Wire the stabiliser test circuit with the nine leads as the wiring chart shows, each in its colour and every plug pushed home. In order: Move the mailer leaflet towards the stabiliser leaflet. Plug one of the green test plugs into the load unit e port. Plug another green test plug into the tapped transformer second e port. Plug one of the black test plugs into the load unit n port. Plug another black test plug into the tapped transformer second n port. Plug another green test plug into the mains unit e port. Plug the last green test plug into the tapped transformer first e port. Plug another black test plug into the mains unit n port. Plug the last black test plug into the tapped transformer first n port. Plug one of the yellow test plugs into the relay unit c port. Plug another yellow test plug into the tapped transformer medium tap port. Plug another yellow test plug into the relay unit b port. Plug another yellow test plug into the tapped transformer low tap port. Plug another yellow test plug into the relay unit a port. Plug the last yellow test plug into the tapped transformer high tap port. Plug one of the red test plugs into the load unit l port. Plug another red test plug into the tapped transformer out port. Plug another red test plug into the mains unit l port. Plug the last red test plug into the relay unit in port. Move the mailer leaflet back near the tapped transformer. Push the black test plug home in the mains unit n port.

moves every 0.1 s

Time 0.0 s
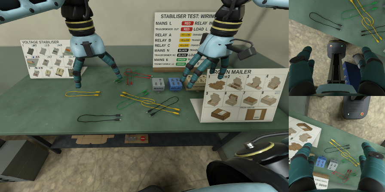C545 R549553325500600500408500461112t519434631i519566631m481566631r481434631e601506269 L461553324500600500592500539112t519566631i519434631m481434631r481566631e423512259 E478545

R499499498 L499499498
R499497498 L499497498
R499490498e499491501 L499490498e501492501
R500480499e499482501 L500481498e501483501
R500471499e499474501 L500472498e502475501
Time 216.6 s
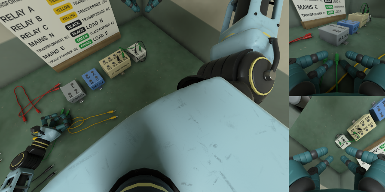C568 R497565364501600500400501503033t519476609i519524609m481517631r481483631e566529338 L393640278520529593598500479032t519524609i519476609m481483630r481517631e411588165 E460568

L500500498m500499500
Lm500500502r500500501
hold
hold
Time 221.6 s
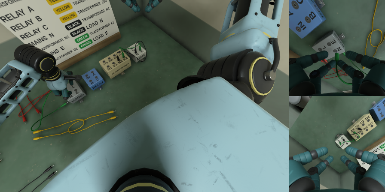C568 R497565364501600500400501503033t519476609i519524609m481517631r481483631e566529337 L407617305475597502508504400032t519524609i519476609m481491629r481508629e395564230 E460568

L512513524499510512500
hold
L503503504
hold
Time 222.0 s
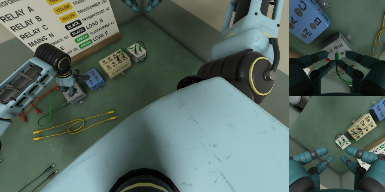C568 R497565364501600500400501503033t519476609i519524609m481517631r481483631e566529337 L409620310468595503502503400032t519524609i519476609m481491629r481508629e400565237 E460568

hold
hold
hold
hold
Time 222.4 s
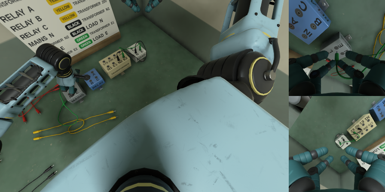C568 R497565364501600500400501503033t519476609i519524609m481517631r481483631e566529337 L409620310468595503502504400032t519524609i519476609m481491629r481508629e400565237 E460568

hold
hold
hold
hold
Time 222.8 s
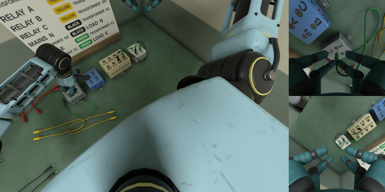C568 R497565364501600500400501503033t519476609i519524609m481517631r481483631e566529337 L409620310468595503502504400032t519524609i519476609m481491629r481508629e400565237 E460568

hold
hold
L500502500499500499500
L499505502499500497500
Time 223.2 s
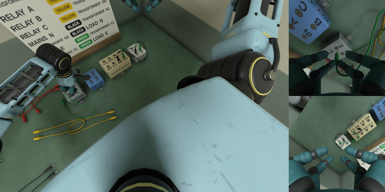C568 R497565364501600500400501503033t519476609i519524609m481517631r481483631e566529337 L409620311468595502502503400032t519524609i519476609m481491629r481508629e400565237 E460568

L499507502
L500507501499500498500
L500507500
L500507499
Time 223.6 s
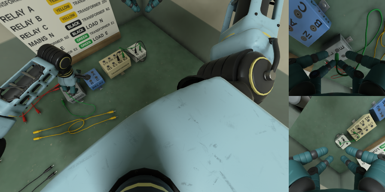C568 R497565364501600500400501503033t519476609i519524609m481517631r481483631e566529337 L409623311470596501502502400032t519524609i519476609m481491629r481508629e401566238 E460568

L500507498
L500507498
hold
hold
